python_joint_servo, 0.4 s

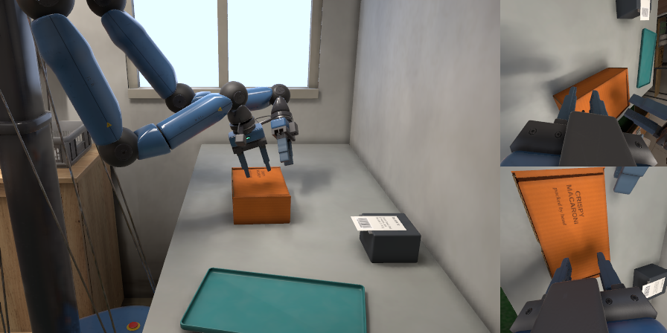R joints -26 13 102 -2 -97 -69, 524 -9 134, 29 10 -95, 95 6 29, 50. L joints 5 28 70 38 -94 -22, 618 124 117, 8 -61 -79, -39 -75 54, 28. Torso joints 727. Base. Camera 493 -1216 568, 1 94 -33, 100 -1 0
right.servo_j([-0.450, 0.230, 1.777, -0.035, -1.699, -1.206])
right.gripper.move(0.050)
left.servo_j([0.084, 0.486, 1.218, 0.663, -1.645, -0.391])
left.gripper.move(0.028)
torso.move(0.727)
base.move(0.000, 0.000, 0.000)

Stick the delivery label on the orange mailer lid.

right.servo_j([-0.179, 0.169, 1.802, 0.120, -1.376, -1.508])
right.gripper.move(0.026)
left.servo_j([0.007, 0.362, 1.574, 0.485, -1.754, -0.773])
